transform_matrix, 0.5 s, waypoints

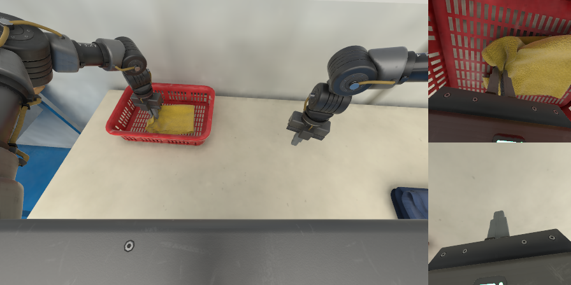R 439 -298 892, 0 0 -100, -42 -91 1, 0. L 612 269 837, 0 0 -100, -16 -99 0, 7. Base. Head 0 58. Camera 119 0 1396, 53 0 -85, 0 -100 0
right matrix: 0.908 -0.419 -0.004 0.439 -0.419 -0.908 -0.005 -0.298 -0.002 0.006 -1.000 0.892; gripper: 0.000
left matrix: 0.987 -0.161 0.001 0.612 -0.161 -0.987 0.005 0.269 0.000 -0.005 -1.000 0.837; gripper: 0.007
base: 0.000 0.000 0.000
head: 0.001 1.012

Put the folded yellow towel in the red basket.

right matrix: 0.908 -0.419 -0.004 0.439 -0.419 -0.908 -0.004 -0.298 -0.002 0.006 -1.000 0.892
left matrix: 0.987 -0.161 0.002 0.613 -0.161 -0.987 0.005 0.275 0.001 -0.006 -1.000 0.828; gripper: 0.005
base: 0.000 0.000 -0.001
head: -0.015 1.005
